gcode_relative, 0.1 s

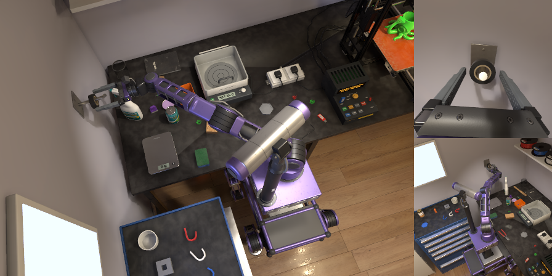R 431 717 514, 0 100 -5, 100 0 -1, 80. Camera -400 390 1641, 42 -5 -91, -27 -96 -8

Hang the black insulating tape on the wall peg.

G91 G1 X0.4 Y-16.6 Z0.9
